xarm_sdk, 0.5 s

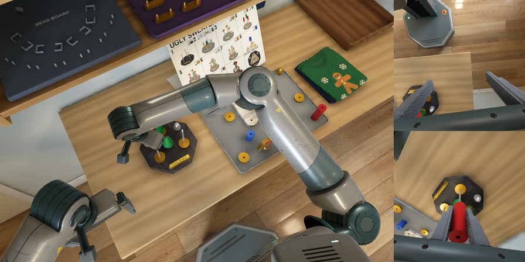R 596 76 180, 12 -22 -97, 88 48 0, 30. L 405 299 312, 0 0 -100, 0 100 0, 128. Base. Camera 204 151 1054, 36 -22 -91, -55 -84 -1
right.set_servo_cartesian([596.3, 76.1, 180.1, -179.8, 14.6, 119.0])
right.set_gripper_position(201)
left.set_servo_cartesian([404.9, 298.7, 311.5, -180.0, -0.1, -179.9])
left.set_gripper_position(850)
base.move(0.0, 0.0, 0.0)

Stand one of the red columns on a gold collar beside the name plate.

right.set_servo_cartesian([595.6, 74.0, 164.6, -179.8, 14.6, 118.9])
right.set_gripper_position(0)
left.set_servo_cartesian([404.9, 298.2, 311.6, -180.0, -0.1, -179.9])
base.move(0.0, -0.2, 0.0)
